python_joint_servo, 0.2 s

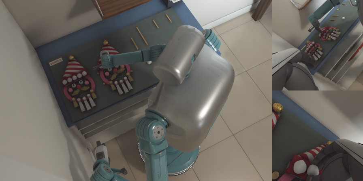R joints 45 -5 -48 58 -11 -88 87, 559 -75 54, 0 0 -100, 72 -70 0, 21, tips 15 28 124, 24 65 125, 6 64 125. L joints -41 34 78 140 102 -98 -37, 179 409 281, 0 0 -100, -77 64 0, 96, tips 15 12 123, 21 -106 124, 4 -106 125. Torso joints 368. Base. Camera -78 497 1553, 23 -32 -92, -84 -55 -2
right.servo_j([0.788, -0.091, -0.833, 1.009, -0.198, -1.535, 1.518])
right.gripper.move(0.021)
right.move_thumb(0.015, 0.028, 0.124)
right.move_index(0.024, 0.065, 0.125)
right.move_middle(0.006, 0.064, 0.125)
left.servo_j([-0.711, 0.585, 1.353, 2.437, 1.775, -1.715, -0.644])
left.gripper.move(0.096)
left.move_thumb(0.015, 0.012, 0.123)
left.move_index(0.021, -0.106, 0.124)
left.move_middle(0.004, -0.106, 0.125)
torso.move(0.368)
base.move(0.000, 0.000, 0.000)

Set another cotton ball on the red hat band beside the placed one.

right.servo_j([0.799, -0.083, -0.869, 0.986, -0.166, -1.517, 1.544])
right.gripper.move(0.006)
right.move_thumb(0.016, 0.035, 0.123)
right.move_index(0.024, 0.061, 0.124)
right.move_middle(0.006, 0.060, 0.123)
left.servo_j([-0.711, 0.586, 1.353, 2.438, 1.775, -1.715, -0.643])
